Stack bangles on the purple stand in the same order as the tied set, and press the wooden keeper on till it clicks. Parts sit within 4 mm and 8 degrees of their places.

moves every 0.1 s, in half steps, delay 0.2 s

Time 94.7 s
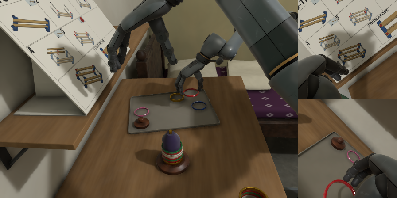C532 R532629465500600500400500491066t516504624i527585624m506587625r484580621e617586532 L493546364499600500598501483096t517513622i529394623m506393625r482393621e561556303

R466468406501490502500
R466468406501490502500
R466468406500490500500
R466468406498490501500
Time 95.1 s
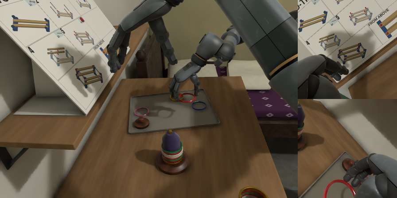C532 R524622444500600501401500484066t516504624i527585624m506587625r484580621e595593521 L493546364499600500598501483096t517513622i529394623m506393625r482393621e561556303

R466472406498490501500
R468474405500490500500
R468478405500490500500
R466484404499490503500e444480423
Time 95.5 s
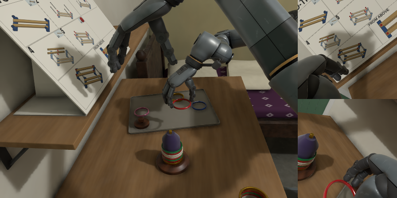C532 R516615423500600500403500477066t516504624i527585624m506587625r484580621e577593505 L493546364499600500598501483096t517513622i529394623m506393625r482393621e561556303

R467490408499490503500
R470496417498490501500
R477500432498490501500
R481502447498490501500
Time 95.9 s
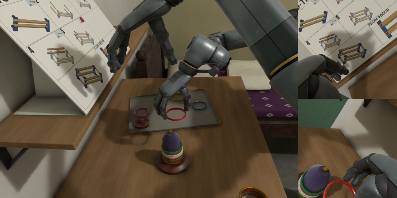C532 R509612402500600501405500469066t516504624i527585624m506587625r484580621e566589489 L493546364499600500598501483096t517513622i529394623m506393625r482393621e561556303

R487504466498492501500
R492502482
R496500493
hold
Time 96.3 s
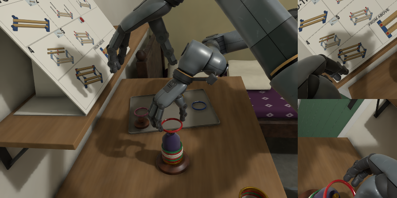C532 R505613392500600500407501463066t516504624i527585624m506587625r484580621e563588482 L493546363499600500598501483096t517513622i529394623m506393625r482393621e561556303

R500500500
hold
hold
R500508500
R499518498
